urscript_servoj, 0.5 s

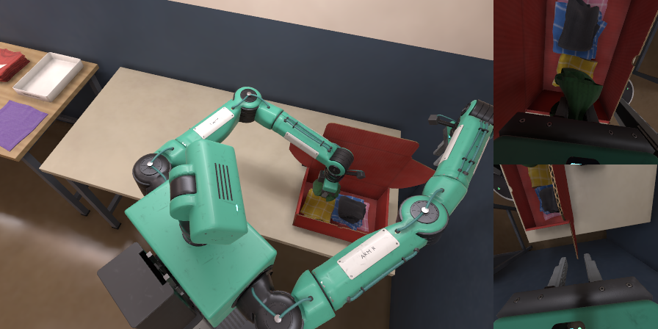R joints 104 15 -104 28 106 -97 -109, 818 -283 1185, 0 2 -100, 87 50 0, 34. L joints 89 8 -99 87 90 -81 19, 564 -67 973, -1 0 -100, -87 -50 0, 21. Torso joints 692. Base. Camera -42 -256 2019, 38 39 -84, 73 -68 1
servoj([1.8193, 0.2705, -1.8124, 0.4809, 1.8502, -1.6995, -1.8954]) # right
rq_move(176) # right
servoj([1.5523, 0.1431, -1.7209, 1.5132, 1.5637, -1.4214, 0.3232]) # left
rq_move(205) # left
set_torso([0.692])
set_base([0.000, 0.000, 0.0000])

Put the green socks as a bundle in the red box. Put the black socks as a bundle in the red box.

servoj([1.8178, 0.2680, -1.8122, 0.4760, 1.8503, -1.7001, -1.8974]) # right
servoj([1.5095, 0.1203, -1.7396, 1.4730, 1.5297, -1.3942, 0.3137]) # left
rq_move(210) # left
set_base([0.000, 0.000, -0.0004])
